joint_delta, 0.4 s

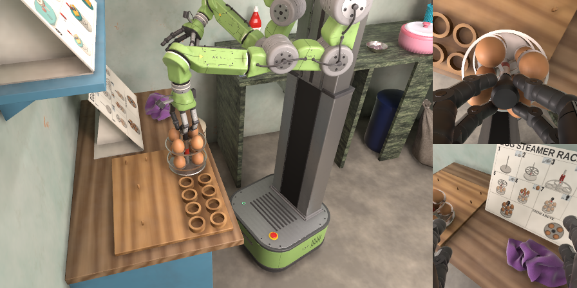R joints 70 -51 59 111 102 -126 72, 360 -347 293, 81 21 -55, 25 -97 0, 126, tips 18 -74 147, 18 74 147, -18 74 147, -18 -74 147. L joints -24 2 82 14 42 -121 158, 522 -3 186, 0 0 -100, 3 -100 0, 16, tips 18 16 146, 18 -16 146, -18 -16 146, -18 17 146. Torso joints 815. Base. Camera 930 852 884, -41 -65 -63, -84 54 -1

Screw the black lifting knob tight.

R500500499500500500499500 L500502499498502499498492t500496501i500504501m500505501r500495501
